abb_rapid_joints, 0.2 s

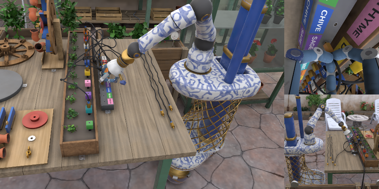R joints -54 41 -46 112 20 8 13, 615 81 64, 58 -21 -78, 79 -8 61, 3, tips 0 -6 128, 9 5 132, -11 4 133. Torso joints 490. Base. Camera 698 1093 805, -22 -75 -63, -97 21 9
MoveAbsJ [-54.0,41.1,-46.0,111.5,20.4,7.6,13.0], vmax, fine, tool0;
g_MoveTo 2.7;
Set_thumb [0.0,-6.0,127.7];
Set_index [9.2,5.4,132.0];
Set_middle [-10.6,4.3,132.6];
Set_torso [490.2];
Set_base [0.0,0.0,0.0];

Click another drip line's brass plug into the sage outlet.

MoveAbsJ [-52.8,42.3,-44.4,111.3,20.7,6.7,13.0], vmax, fine, tool0;
g_MoveTo 1.5;
Set_thumb [0.0,2.8,122.2];
Set_index [-10.2,-5.8,114.0];
Set_middle [10.4,-5.7,113.9];
Set_base [-0.1,0.0,0.0];
